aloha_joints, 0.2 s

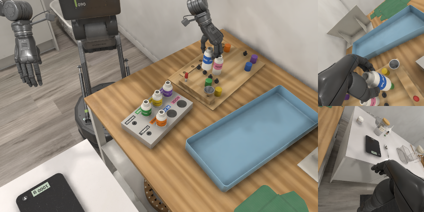R joints 119 51 -105 106 -102 71 -122, 518 -219 317, 0 0 -100, 100 0 0, 96, tips 15 -12 123, 21 106 124, 4 106 125, -13 107 122, -28 104 102. L joints 88 85 -83 109 59 -76 62, 444 489 218, 0 0 -100, -82 -57 0, 38, tips 16 -19 124, 24 -72 125, 7 -72 126, -10 -43 55, -22 -41 51. Torso joints 314. Base. Camera 1396 43 1081, -62 14 -77, 22 98 0
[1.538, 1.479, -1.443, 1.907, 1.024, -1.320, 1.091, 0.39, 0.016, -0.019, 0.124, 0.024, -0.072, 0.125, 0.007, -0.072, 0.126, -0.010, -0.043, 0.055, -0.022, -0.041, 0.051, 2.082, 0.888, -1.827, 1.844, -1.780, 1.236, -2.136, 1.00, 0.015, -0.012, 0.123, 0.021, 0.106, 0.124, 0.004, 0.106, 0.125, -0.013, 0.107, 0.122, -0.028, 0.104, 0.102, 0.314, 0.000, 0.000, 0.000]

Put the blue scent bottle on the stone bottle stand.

[1.509, 1.344, -1.445, 1.867, 1.001, -1.296, 1.094, 0.24, 0.017, -0.037, 0.120, 0.023, -0.063, 0.124, 0.006, -0.063, 0.123, -0.010, -0.044, 0.055, -0.021, -0.041, 0.051, 2.082, 0.888, -1.827, 1.844, -1.780, 1.235, -2.137, 1.00, 0.015, -0.012, 0.123, 0.021, 0.106, 0.124, 0.004, 0.106, 0.125, -0.013, 0.107, 0.122, -0.028, 0.104, 0.102, 0.314, 0.000, 0.000, 0.000]
